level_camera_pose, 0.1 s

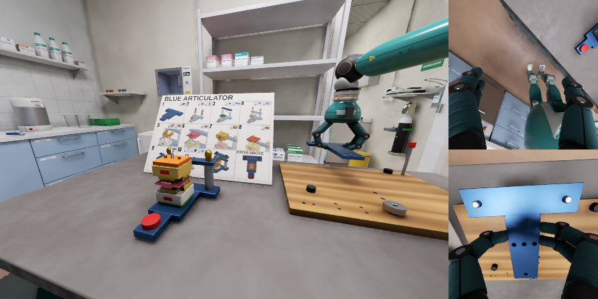R 356 120 464, 0 100 1, 97 0 -26, 43, tips 0 -30 129, 12 30 131, -12 30 131. L -326 -27 79, 0 100 0, 91 0 41, 126, tips 0 75 145, 12 -74 147, -12 -74 147. Base. Head -24 14. Camera 205, 0 25 97, 100 0 0
R589530366500600501597500474043t500500500i500500500m500500500 L418493270500600500591500541126t500500500i500500500m500500500 B500500500 E500500

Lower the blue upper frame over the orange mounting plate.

R589517366500600500597500474028t500509496i500492497m500492497
